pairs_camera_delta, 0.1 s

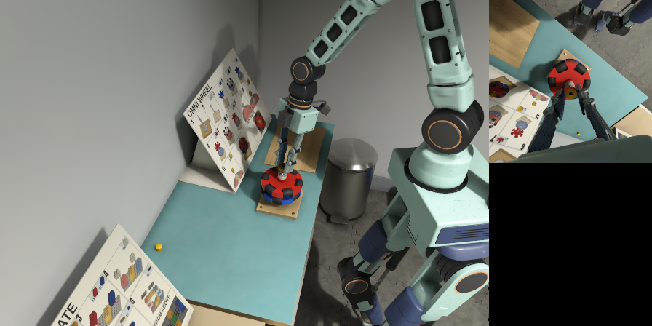R 112 -3 1306, -16 82 55, 57 53 -63, 27. Base. Camera 996, 0 -76 -65

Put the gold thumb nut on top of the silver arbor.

position x=+1 y=+5 z=+5 rotation rx=+0.0 ry=+4.2 rz=+3.6 grip=-26
